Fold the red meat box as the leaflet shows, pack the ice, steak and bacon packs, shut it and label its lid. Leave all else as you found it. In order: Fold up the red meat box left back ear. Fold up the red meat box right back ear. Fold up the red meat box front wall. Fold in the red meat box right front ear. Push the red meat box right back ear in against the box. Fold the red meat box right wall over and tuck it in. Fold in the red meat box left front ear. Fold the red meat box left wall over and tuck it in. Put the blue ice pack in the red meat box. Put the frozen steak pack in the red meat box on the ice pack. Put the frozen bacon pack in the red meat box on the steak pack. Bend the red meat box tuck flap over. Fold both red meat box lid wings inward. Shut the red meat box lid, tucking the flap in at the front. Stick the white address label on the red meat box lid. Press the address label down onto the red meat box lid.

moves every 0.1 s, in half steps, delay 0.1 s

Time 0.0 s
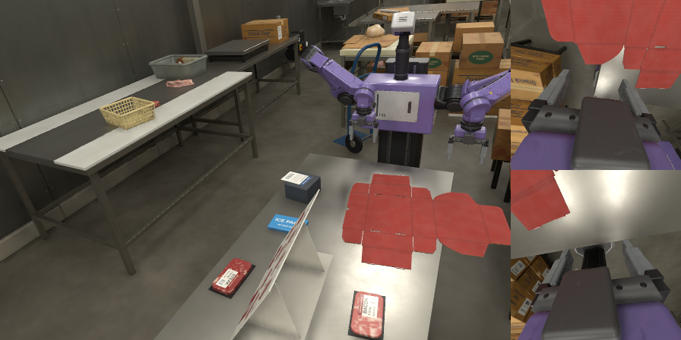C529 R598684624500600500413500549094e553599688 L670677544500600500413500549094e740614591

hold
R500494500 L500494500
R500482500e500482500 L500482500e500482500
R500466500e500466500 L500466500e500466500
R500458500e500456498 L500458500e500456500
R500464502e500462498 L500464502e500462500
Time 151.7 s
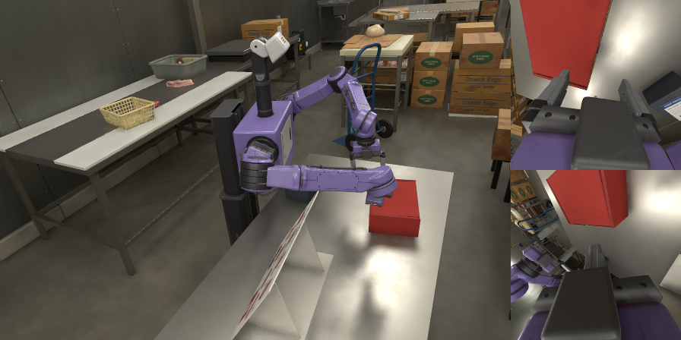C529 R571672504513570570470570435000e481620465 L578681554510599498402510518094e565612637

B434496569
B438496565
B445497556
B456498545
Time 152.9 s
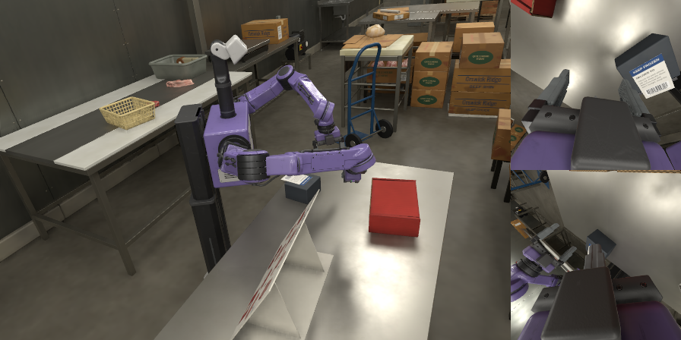C529 R557672533496570571486570430000e479620474 L553681583510599500401510495094e521612661

hold
R478508532487490489540 L514500538 B500500500
R455516563474478477540 L524500575
R433522593463468468540e484482502 L532500610e494504594
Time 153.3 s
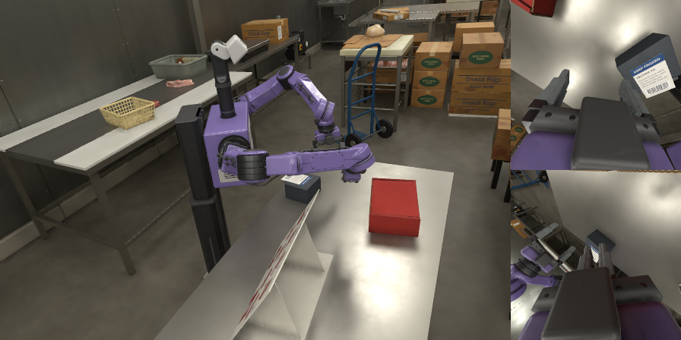C529 R556673534496572569489569428030e479620474 L554681585510599501401510495094e521612662

R428522607460464463500e492490501 L537500625e491510602
R428524607460464463500e506498503 L538500627e487514601
R430524603460462463500e519484514 L541500623e481516597
R429524601459462467500e532454536 L539502621e478516592
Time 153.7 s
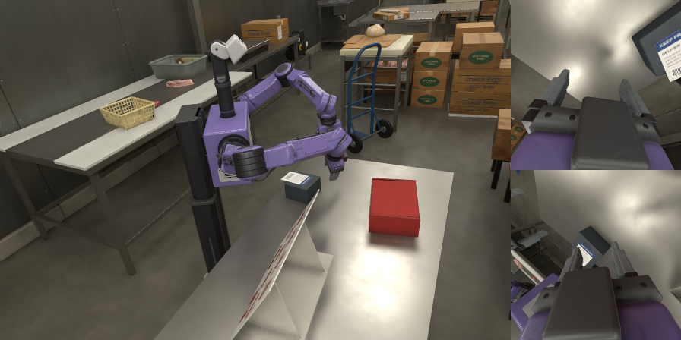C529 R544677552501587549518548414055e478618475 L561681606510599500401510495094e519614680

R428520603457460469500e544422561 L536502617e475518584
R428520607457458473500 L526502589
R426520607456456477500
R424522602456456479500 L506500521
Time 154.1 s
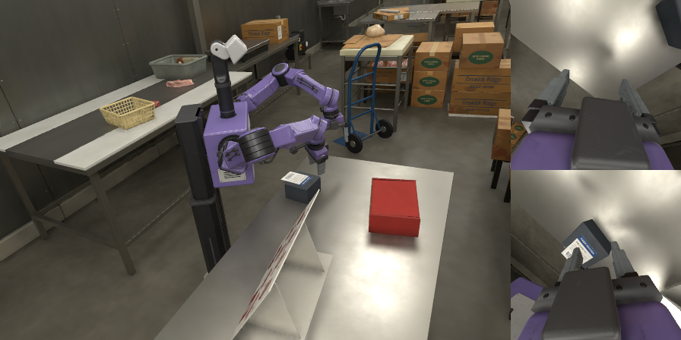C529 R535680567506595531540526412055e483608482 L565681620510599500401510495094e516616690

R421524596456456481500
R414526587456456483500e537410661
R405528580453454487500e524426666
R396530571453454489500e514440667
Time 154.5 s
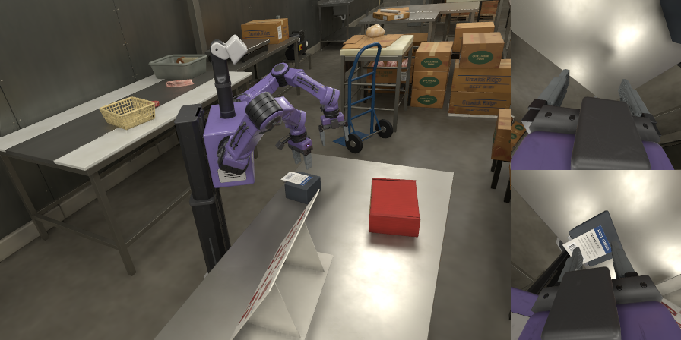C529 R521684583512599506564497423055e492588510 L566681621510599500401510495094e515616691

R395530557455456491500e503454661
R419522537466468494500e497472618
R452512519e497486568
Re499496526
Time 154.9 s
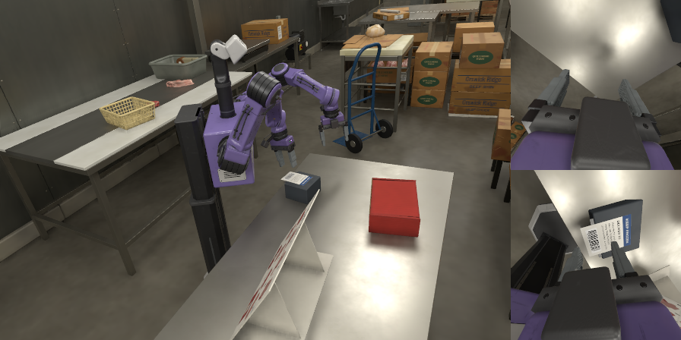C529 R507688591517598488577479440055e492582532 L565681622510599500401510495094e515616691

hold
R500500500
hold
R500502502
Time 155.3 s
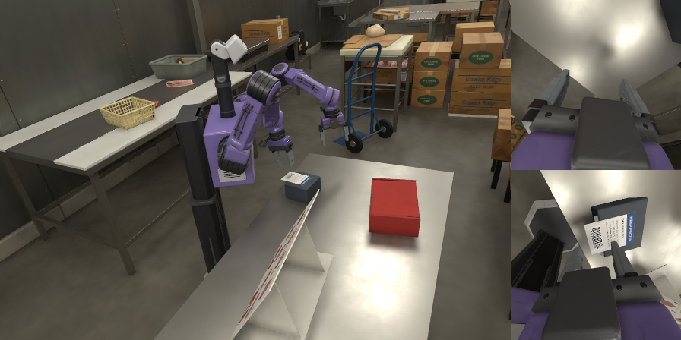C529 R507688590517598487577479440055e492582532 L566682621510599500401510495094e515616691

R504518498
R511536495500502502500
R515552492
R517558492
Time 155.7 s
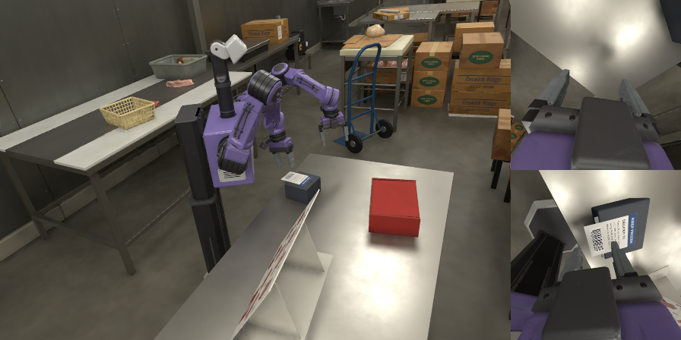C529 R508692590516598487577479440055e494583535 L565681621510599500401510495094e515616692

R515554490500502500500
R515542490
R513524489
R511504491e507506489
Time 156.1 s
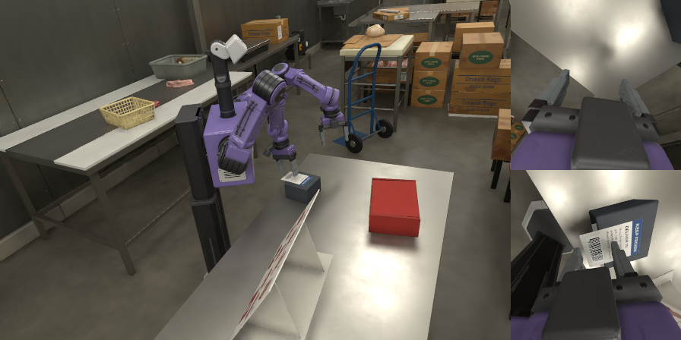C529 R510700589516598487577480439055e497585539 L565681621510599500401510495094e515616692

R509488493
R507478495
R509476493
R509476493
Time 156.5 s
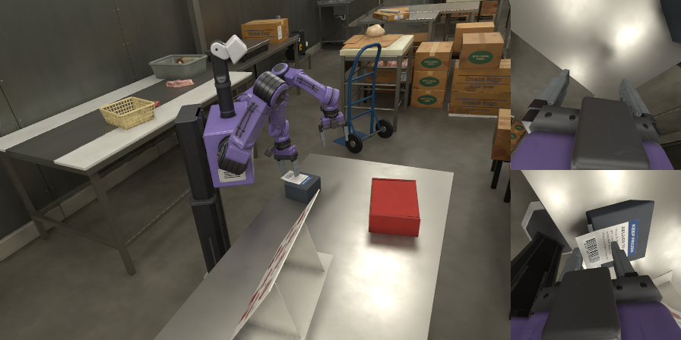C529 R511698588516598487577480439055e497585535 L565681621510599500401510495094e515616692

R507482495
hold
hold
hold
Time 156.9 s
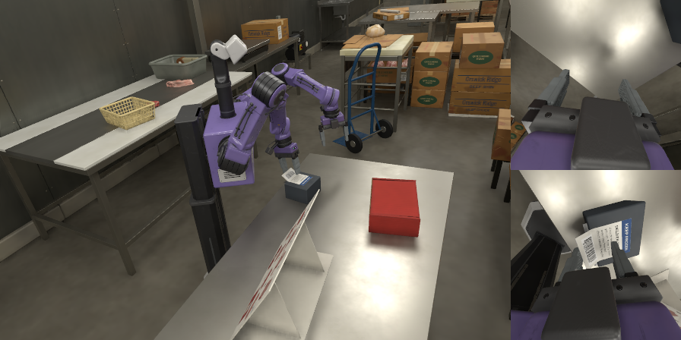C529 R512695587516598487577479439055e496584533 L565681621510599500401510495094e515616692

R500500500
hold
R500500500500500500460
R500500500500500500460
R500500500500500500462
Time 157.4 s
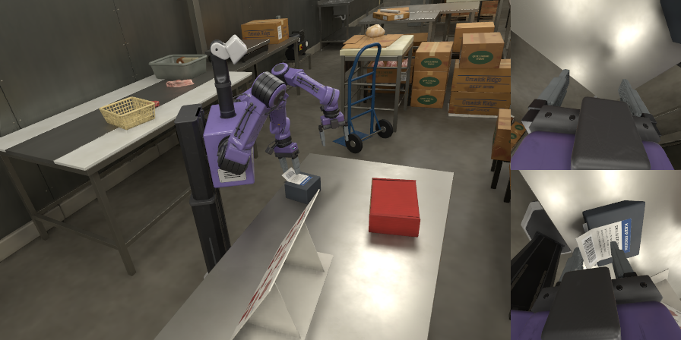C529 R512695587516598487577479439022e496584533 L566681621510599500401510495094e515616691

hold
hold
hold
hold
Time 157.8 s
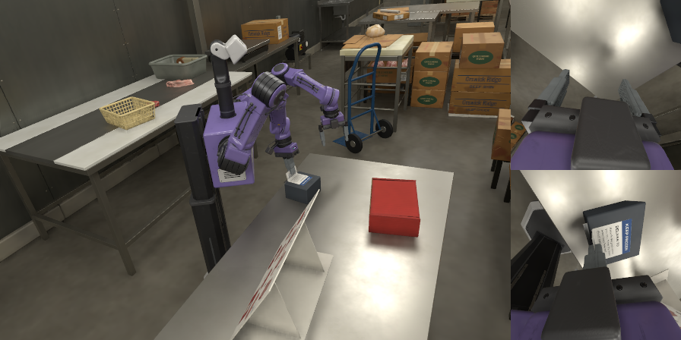C529 R512695587516598487577480440000e496585533 L565681621510599500401510495094e515616692

hold
R500498498
R502486498
R505472494
R509458493
R513450489
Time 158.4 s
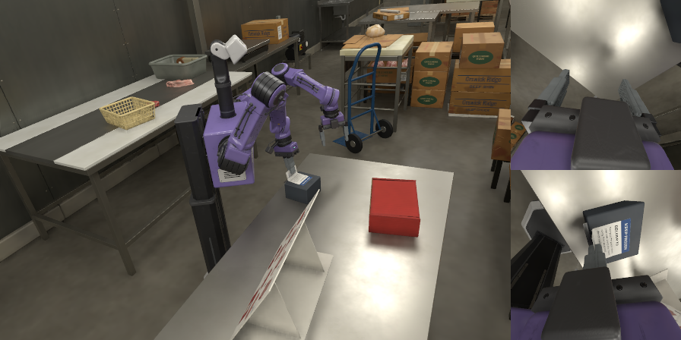C529 R513693587516598487577480440000e494584530 L565682622510599500401510495094e515616692

R518444486
R520440484e479500449
R524434483e484506442
R524428481e495514435
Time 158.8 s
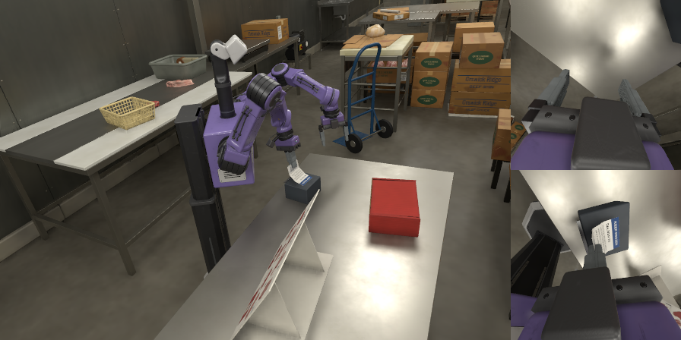C529 R515684585516598487577480439000e491584523 L565682621510599500401510495094e515616691

R524420483e497518435
R520416484e501522440
R513436489e501518458
Re503512476
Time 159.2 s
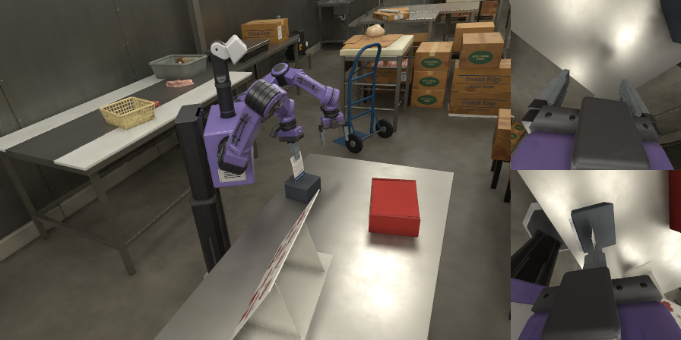C529 R518674582516598487577480439000e490586515 L566681621510599500401510495094e515616692

hold
hold
hold
hold
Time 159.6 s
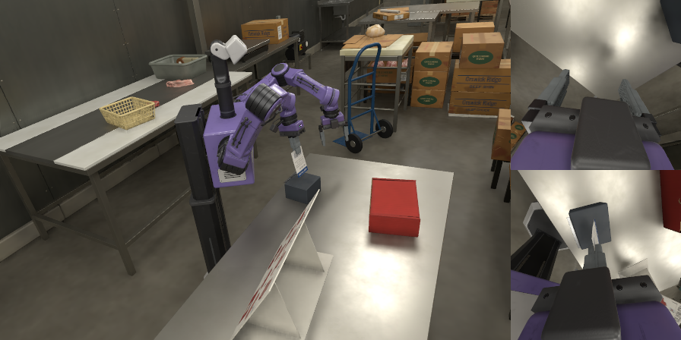C529 R519669582516598487577480439000e491587512 L566681621510599500401510495094e515616691

R537496474497496494500
R574492450495492489500
R609490427494488483500e506532444
R622490417494486481500e509540439
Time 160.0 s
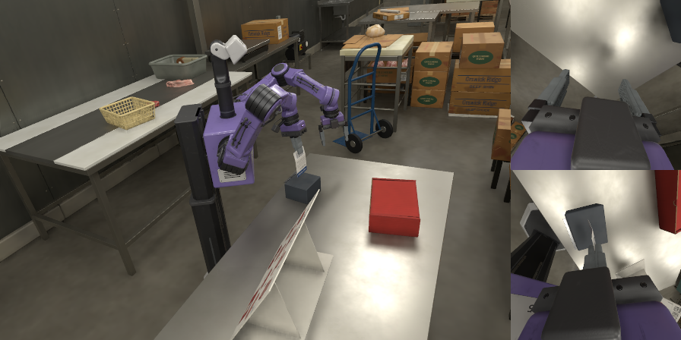C529 R523669579518597486577477440000e491588510 L565681622510599500401510495094e515616691

R624490413492484481500e509544439
R626488413492484481500e508544443
R624488415490484481500e508546449
R626490415490486479500e509546453
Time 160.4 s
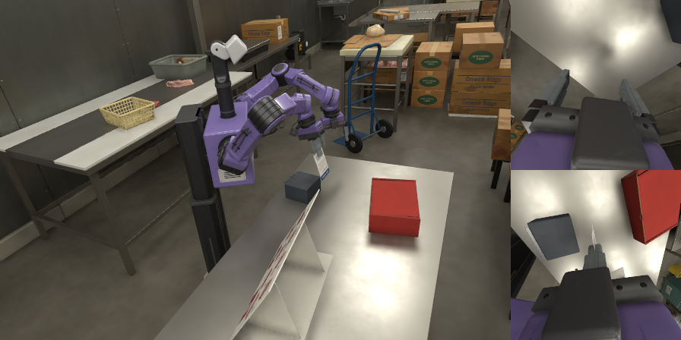C529 R542667566528595485579468448000e492594501 L566682621510599500401510495094e515616692

R626498415490486479500e513548457
R626504413490486479500e516550462
R626514415488486481500e520552466
R624520415488486481500
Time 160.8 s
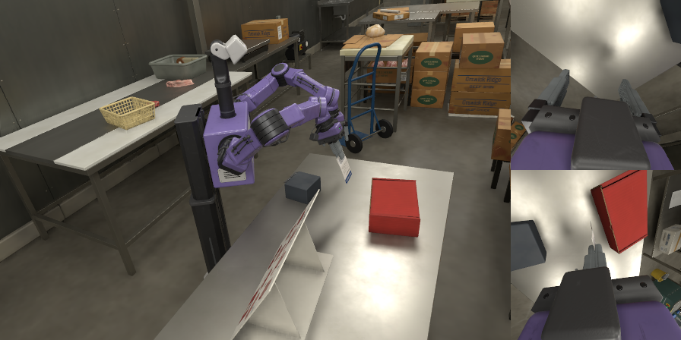C529 R561666553539591483579458455000e494602494 L566681621510599500401510495094e515616692

R624524417488486481500
R624526417488486479500
R624528417488486479500
R622528419488486479500e526548487
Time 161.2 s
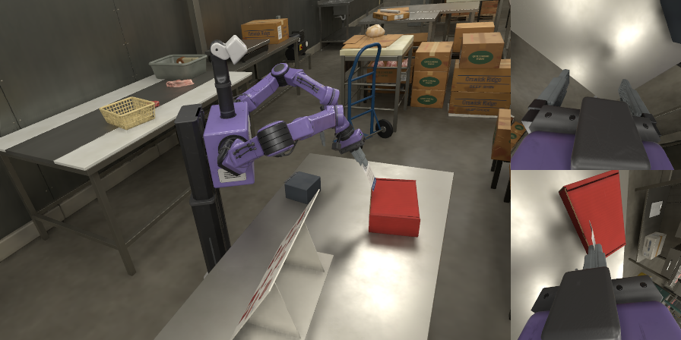C529 R580669540548585481578448464000e497609490 L566682621510599500401510495094e515616692

R615532424488486481500e525548489
R598538432490488483500
R559546456493490487500
R516548480
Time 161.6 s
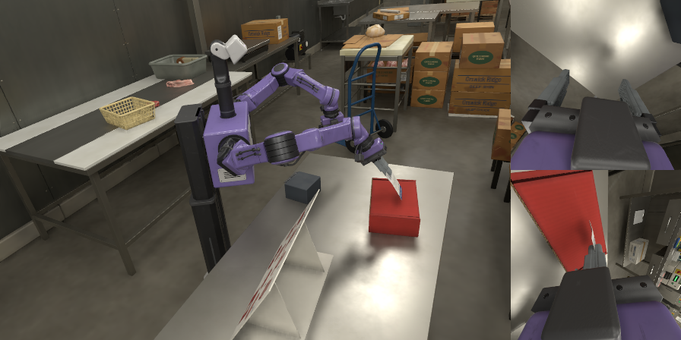C529 R599675527558579480574438474000e502618488 L566682621510599500401510495094e515616692

R484548500
R469544509
R467544510
R469544511
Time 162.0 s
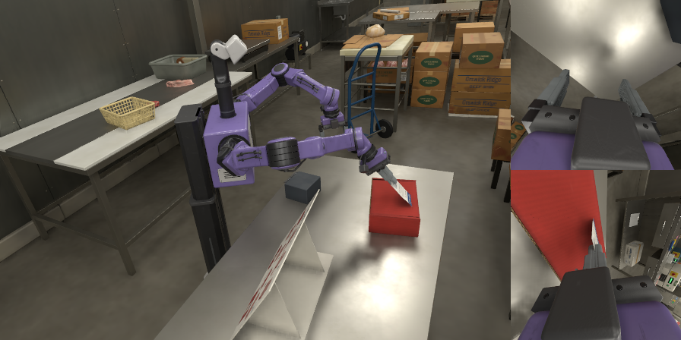C529 R598682526561577480573436476000e501620486 L565681621510599500401510495094e515616691

R475544509
R477544508
R483540504
R485538504e504516496
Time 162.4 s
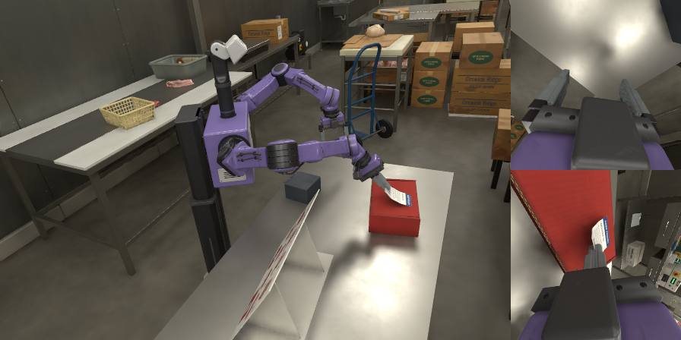C529 R594689527561577480573436476000e501621486 L566682621510599500401510495094e515616691

R492532503
R494528503
hold
hold
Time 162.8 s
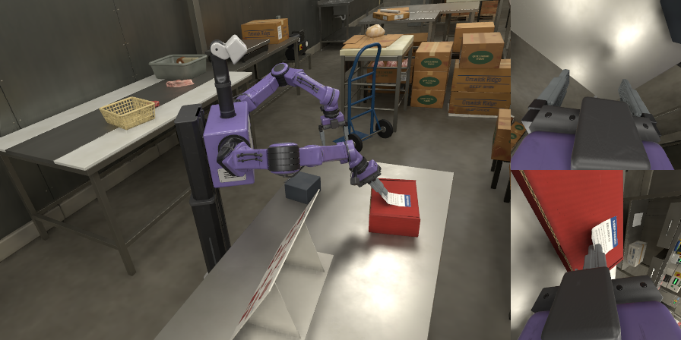C529 R593694528561577480573436476000e501623485 L566682621510599500401510495094e515616691

hold
hold
R500500500500500500516
R500498500
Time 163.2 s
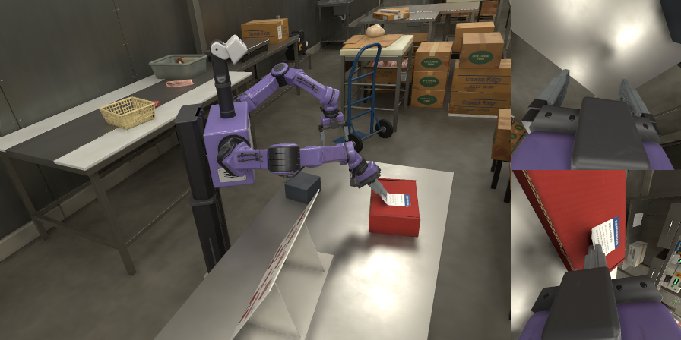C529 R593695528561577480573436476005e502623485 L566681621510599500401510495094e515616691

R496496500
R492492501
R477488506
R462484512
